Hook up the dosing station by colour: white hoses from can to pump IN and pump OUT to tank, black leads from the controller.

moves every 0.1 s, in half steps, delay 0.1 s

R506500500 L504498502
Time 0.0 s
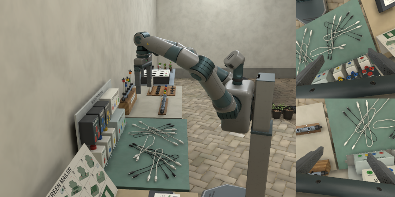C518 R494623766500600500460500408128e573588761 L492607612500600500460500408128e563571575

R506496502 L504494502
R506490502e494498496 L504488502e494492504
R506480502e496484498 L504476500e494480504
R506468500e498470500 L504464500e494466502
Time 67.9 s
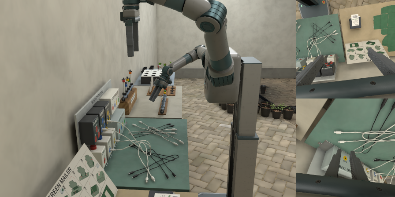C518 R502676770449581471549500413025e606592827 L484547544500600500489500401128e562512531

hold
hold
hold
R502498496
hold
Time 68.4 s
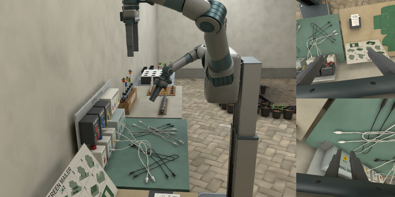C518 R502676770449581471549500413025e607592827 L484547544500600500489500401128e562512530

hold
hold
hold
L504500498
L501510494498504500500
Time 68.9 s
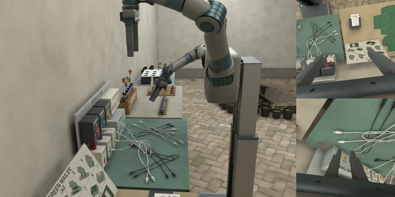C518 R502676769449581471549500413025e606592827 L484547544500600500489500401128e562512530

L499526486496508498500
L495548476494516497500
L492574467491524495500
L491598457489532495500
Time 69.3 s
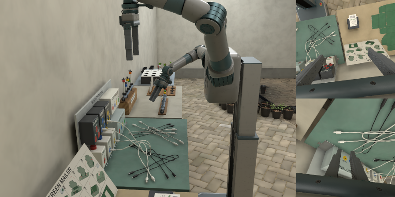C518 R502676769449581471549500413025e606592827 L483552542501600497484498401128e561513529

L491620451487542493500
L492638449487550493500
L495656452487556493500e489584439
L494668460490558497500e493598432
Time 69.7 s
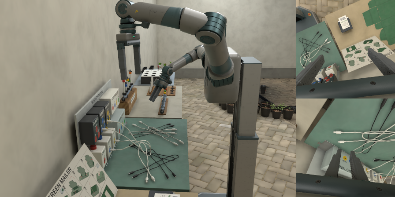C518 R502676769450581471549500413025e606592827 L481573534504599490460492409128e560522522

L489672473496554504500
L483670492503544512500
L479662512514530521500
L475652533523516528500
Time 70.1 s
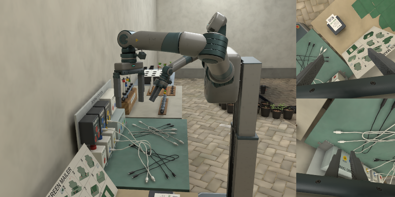C518 R502676769450581471549500413025e606592827 L478602530498599487435489425128e560539510

L473640549530508533500
L473628563534504535500
L478614575536502534500
L483596582538502534500
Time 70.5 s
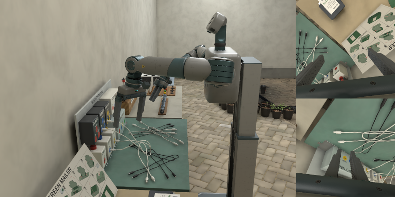C518 R502676769450581471549500413025e606592827 L474626538480598504433489426128e564559501

L487578588540500532500
L491562589539500530500
L497546589537500528500
L501532582535500526500
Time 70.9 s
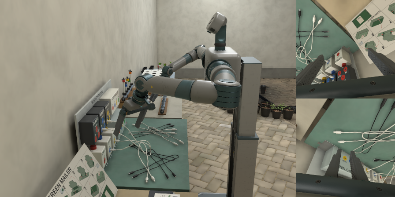C518 R502676769450581471549500413025e606592827 L471639553463590524435493425128e570579496

L504520574531500523500
L505512564528500521500e530570499
L506506552522500516500e524552499
L506502540517500512500e520538500
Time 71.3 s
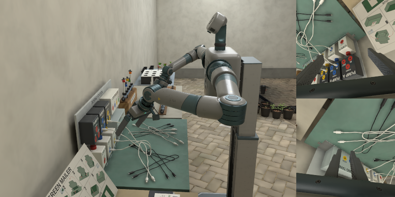C518 R502676769450581471549500413025e606592827 L471643565452578539435498424128e576594494

L505498526511500509500
L503498514507500505500
hold
hold
